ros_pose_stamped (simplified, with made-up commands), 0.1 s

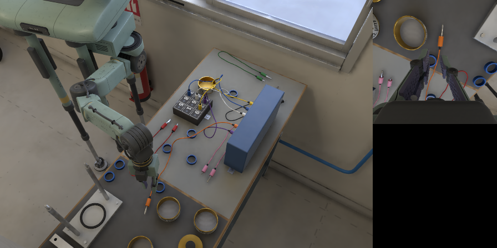R 535 -540 1005, 7 -10 -99, -98 -18 -5, 21. Base. Camera 808 -895 1963, -20 54 -82, 95 31 -3
pose: {position: {x: 0.5350, y: -0.5396, z: 1.0052}, orientation: {x: 0.767, y: -0.638, z: 0.058, w: 0.018}}
gripper: {position: 0.0215}
base: {forward: 0.0000, left: 0.0000, turn_left: 0.000}

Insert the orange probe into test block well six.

pose: {position: {x: 0.5263, y: -0.5555, z: 0.9742}, orientation: {x: 0.738, y: -0.671, z: 0.062, w: 0.024}}
